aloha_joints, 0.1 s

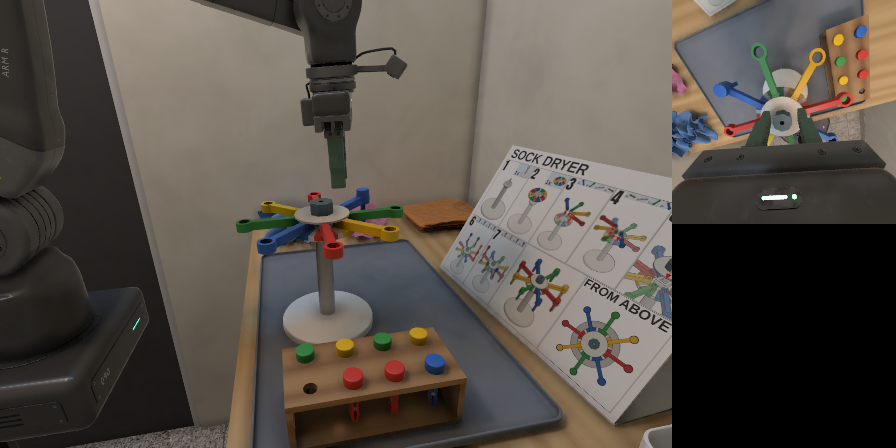R joints -6 25 81 1 72 18, 544 -13 270, 4 3 -100, -22 -97 -3, 38. Torso joints 473. Base. Camera 461 -539 396, 13 92 -36, 99 -16 -4
[-0.097, 0.443, 1.410, 0.022, 1.248, 0.314, 0.34, 0.473, 0.000, 0.000, 0.000]

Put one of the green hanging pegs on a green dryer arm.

[0.025, 0.376, 1.491, 0.036, 1.219, 0.012, 0.34, 0.473, 0.000, 0.000, 0.000]
